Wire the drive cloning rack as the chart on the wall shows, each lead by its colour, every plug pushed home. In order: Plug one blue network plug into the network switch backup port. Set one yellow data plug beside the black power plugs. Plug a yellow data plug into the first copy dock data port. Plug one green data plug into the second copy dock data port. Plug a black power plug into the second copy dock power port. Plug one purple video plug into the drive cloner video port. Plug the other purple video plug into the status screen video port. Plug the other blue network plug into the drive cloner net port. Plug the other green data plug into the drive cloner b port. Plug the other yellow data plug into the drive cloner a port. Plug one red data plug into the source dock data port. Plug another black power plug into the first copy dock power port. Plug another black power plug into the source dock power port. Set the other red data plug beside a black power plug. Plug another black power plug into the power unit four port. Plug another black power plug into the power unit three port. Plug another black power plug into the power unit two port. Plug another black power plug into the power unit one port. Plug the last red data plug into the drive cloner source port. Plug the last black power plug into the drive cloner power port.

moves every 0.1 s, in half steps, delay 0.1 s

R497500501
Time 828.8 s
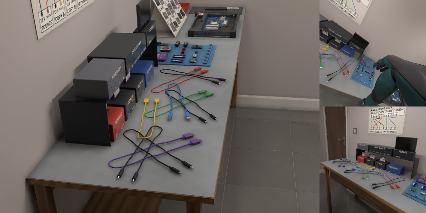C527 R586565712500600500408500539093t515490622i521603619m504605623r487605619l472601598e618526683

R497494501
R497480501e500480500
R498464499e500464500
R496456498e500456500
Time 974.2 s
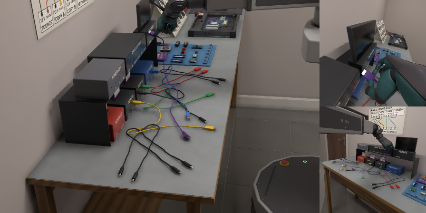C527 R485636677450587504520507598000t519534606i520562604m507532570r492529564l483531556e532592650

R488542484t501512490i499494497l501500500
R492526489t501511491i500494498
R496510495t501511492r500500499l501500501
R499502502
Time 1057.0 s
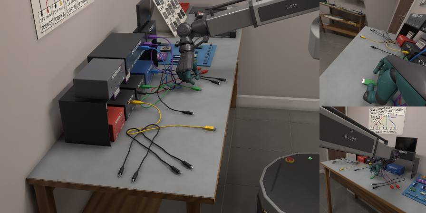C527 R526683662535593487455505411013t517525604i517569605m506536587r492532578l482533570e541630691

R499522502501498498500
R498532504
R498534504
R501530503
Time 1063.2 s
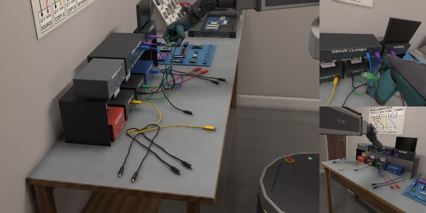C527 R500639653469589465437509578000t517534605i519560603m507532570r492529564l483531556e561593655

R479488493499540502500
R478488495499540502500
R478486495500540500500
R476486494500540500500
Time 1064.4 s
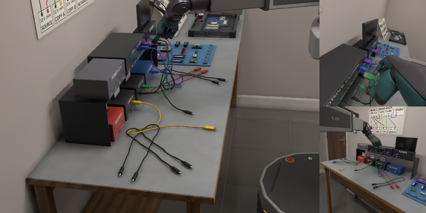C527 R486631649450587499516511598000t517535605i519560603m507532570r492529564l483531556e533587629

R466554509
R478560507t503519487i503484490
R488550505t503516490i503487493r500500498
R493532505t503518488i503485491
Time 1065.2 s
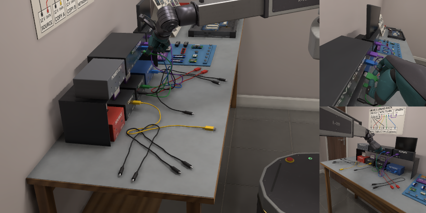C527 R477645650450586503525511596000t518534605i519560604m507532569r492529564l483531556e523599628

Ri502492496
hold
hold
hold
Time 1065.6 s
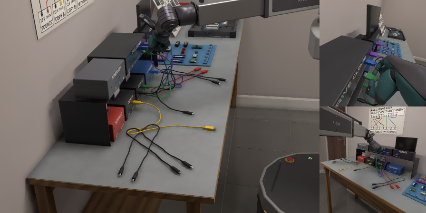C527 R477645650450586503525511596000t518534604i519561605m507532569r492529564l483531556e523599628

hold
hold
hold
R496500503503502495500
R492498502506502492500
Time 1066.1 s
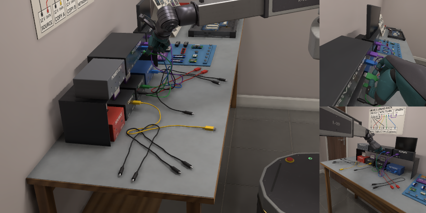C527 R477645650450586503525511596000t518534604i519561605m507532569r492529564l483531556e523599628

R489496503509502491500
R489496503509504491500i501491495m500500501
R489498503506502494500
R491500504
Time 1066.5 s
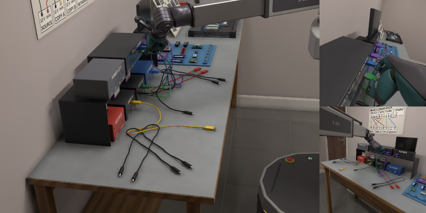C527 R476645650455589508527504596000t518534604i519561605m507532569r492529564l483531556e518599625

R490500506
R491500504
R494500503
Rt503512494i502489493
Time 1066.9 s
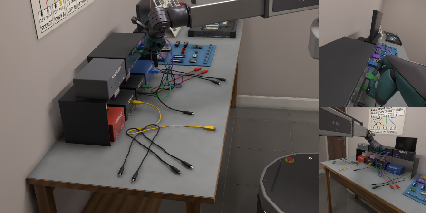C527 R474645651456589510527502596000t517534604i519561605m507532570r492529564l483531556e515599625

R496500503500500500500t503514493i502487492
Rt503516491i502485490
Rt503518489i502484489
Rt503519488i503482488
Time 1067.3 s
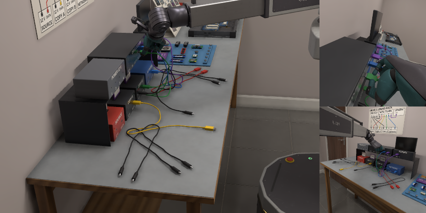C527 R474645651456589510527502596000t517534604i519561604m507532570r492529564l483531556e515599625

Rt504520487i503482487
hold
hold
R496500503495500502500
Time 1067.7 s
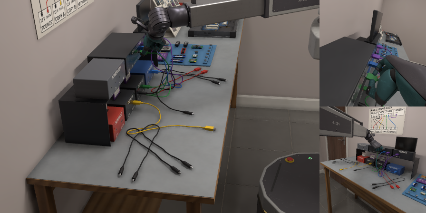C527 R474645651456589510527502596000t517534604i519560604m507532570r492529564l483531556e515599625

R495498504490500501500
R493498505494500503500
R490500506497500505500i504483489
R486502504501500507500
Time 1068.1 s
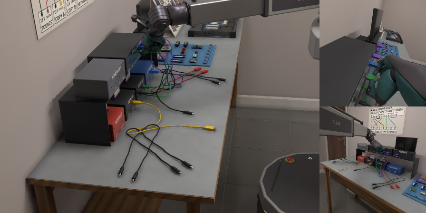C527 R474644651455589507527506596000t517534604i519560603m507532570r492529564l483531556e516598627

R484502505502500505500
R484502505502500505500
R481502506502500505500
R479502505502500505500
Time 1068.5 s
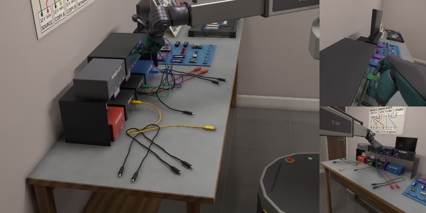C527 R473644651452587507527507596000t516535604i519560603m507532570r492529564l483531556e516599627

R479502505502500505500
Rt504520488i504482488
R486502504
R495502502
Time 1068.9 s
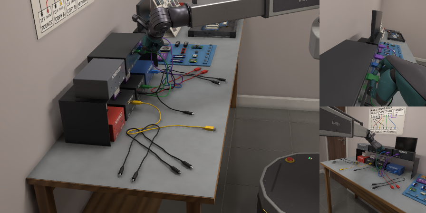C527 R471644651448585509527507596000t514535604i519561603m507532570r492529564l483531556e516600626

R503502499
R504502500
R502502501
hold
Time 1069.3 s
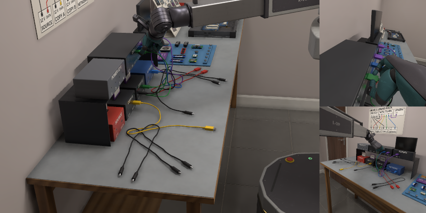C527 R471644651448585509527507596000t515535604i519561603m507532570r492529564l483531556e517600626

hold
Rt504518489i503484489m500500501r499500500l500500502
Rt503509496i501492496m500501507r499501506l500500505
Rt501498500i499503501m500502509l500501511
Rt500493500i498507502m500502513r500502512l499501513
Rt501492500i499507501m500501508
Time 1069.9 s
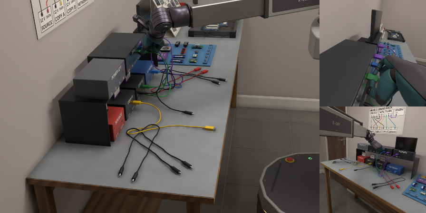C527 R472644651448585508527507596000t516535604i518562604m507533575r491529569l483531560e517600626

Rt501493500i499506501m500501506l500501506
Rt501498500i500502500m500501503r500501503
Ri500499500r499501502
R504494500m499501502l500501501
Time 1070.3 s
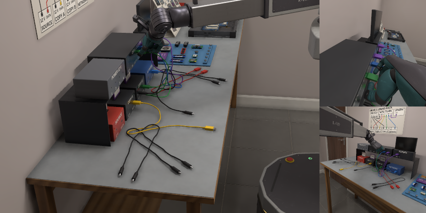C527 R472644651448585509527507596010t517527604i517569605m507534584r492531577l482532570e517600626

R513484498t500501500i500499500m499501502
R529476493m500502501
R547472489500498500500m500501501r500500499
R566478483500492500500
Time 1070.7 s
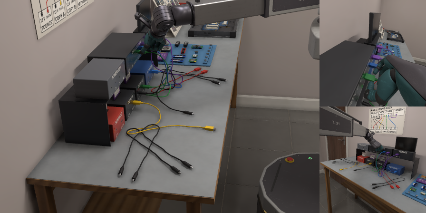C527 R473642650448585509527507596009t517528604i518567605m506535586r491532579l482532570e520597625

R584490479500486500500
R579502476498478499500
R556512476499468497500
R533516472499462497500
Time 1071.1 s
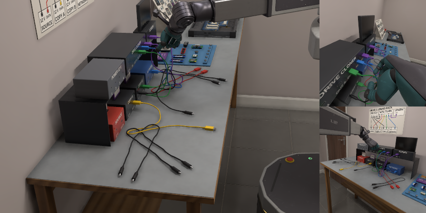C527 R490639645447585503517507598008t517528604i518567605m506536587r491532579l482533570e538595624

R521518473499460497500
R516518475501460498500
R515518476501460498500
R515518476499462497500
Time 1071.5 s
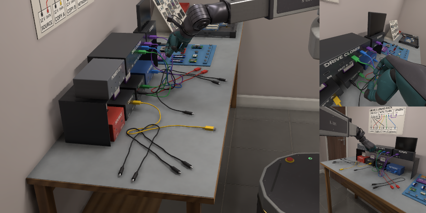C527 R496643638450586489489506599008t517528604i518567605m506536587r491532579l482533570e551598626

R515518476499462497500
R515518476501460498500
R515516476501460498500
R515516476500460500500
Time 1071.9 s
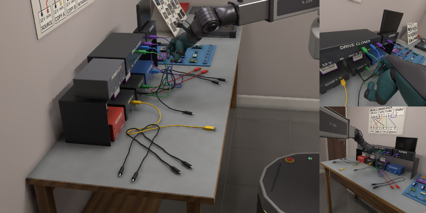C527 R499647632457587476462506592008t517528604i518567605m506536587r491532579l482533570e558601629

R515518476500460500500
R517518477501460498500
R515518476501460498500
R516518475501460498500
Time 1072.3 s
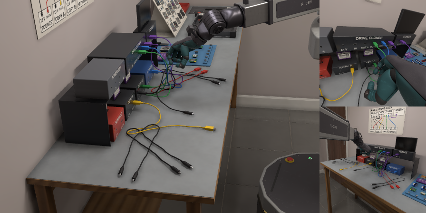C527 R503650626466588466437505577008t517528604i518567605m506536587r491532579l482533570e564604632

R514518474501460498500
R513516475501460498500
R515516476501460498500
R515518476500460500500
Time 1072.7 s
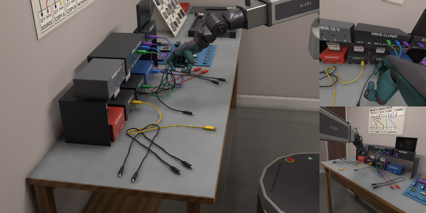C527 R507654621476589460419505559008t517528604i518567605m506536587r491532579l482533570e566606636

R513518475500462500500
R514518474501460498500
R514518474501460498500
R514518474501460498500
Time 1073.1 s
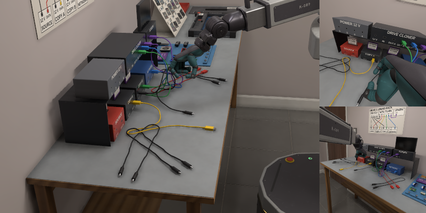C527 R510658615488589456406504534008t517528604i518567605m506536587r491532579l482533570e567609638

R514516474501460498500
R514516474501460498500
R514518474500460500500
R514518474500460500500
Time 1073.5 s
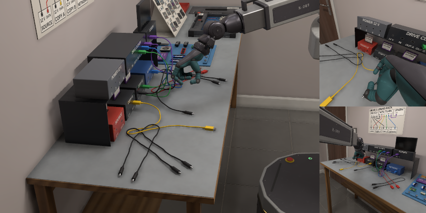C527 R514661609502590457400505505008t517528604i518567605m506536587r491532579l482533570e564612639

R516518475501460498500
R514518474501460498500
R514518474500460500500
R514518474500460500500
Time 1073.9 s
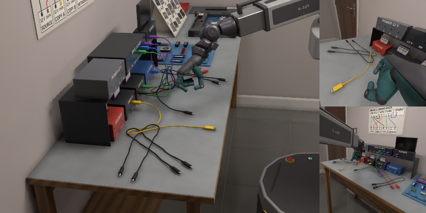C527 R518665603514591460403505477008t517528604i518567605m506536587r491532579l482533570e560615639

R515516472502460501500
R515516472502460501500
R515518472501460498500
R514518474501460498500
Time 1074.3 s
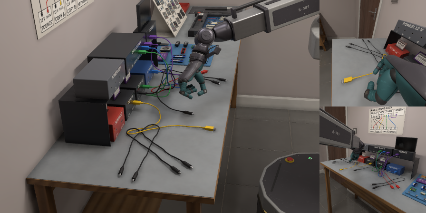C527 R522670596524592468415504447008t517528604i518567605m506536587r491532579l482533570e555618637

R514518474500460500500
R514518474500460500500
R514518474502460501500
R514516474502460501500
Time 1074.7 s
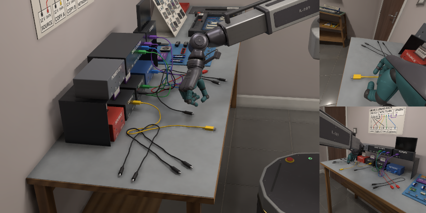C527 R525674590532592478434505425008t517528604i518567605m506536587r491532579l482533570e548622632

R514516474499462502500
R513518475499466502500
R511520479500470500500
R509526484500476500500
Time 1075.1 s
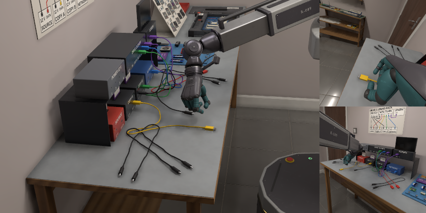C527 R529678585535593488457505410008t517528604i518567605m506536587r491532579l482533570e543625626

R504534493500486500500
R501530498
R499514502
hold
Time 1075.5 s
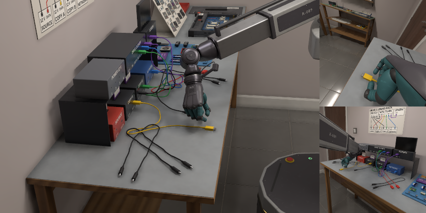C527 R530684583536593493468505405008t517528604i518567605m506536587r491532579l482533570e540631622

hold
hold
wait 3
R501504498497500496500t500497500i500502500
R501508494498500492500
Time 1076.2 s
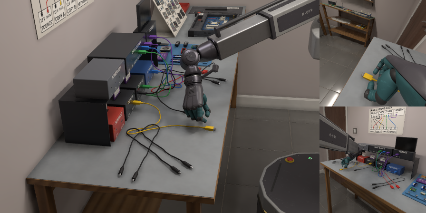C527 R530685582537593492468505405008t517528604i518567605m506536587r491532579l482533570e540631622

R501512489497500489500t500498500
R502514488496500486500
R501522489495500488500
R500528491496500491500
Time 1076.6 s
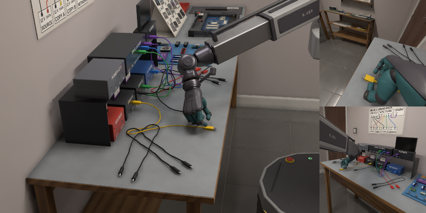C527 R531687580543590490468505405012t517526604i518569605m506536587r491532579l482533570e537634621

R500528496497500494500
R500524500
hold
R500508504i499501501
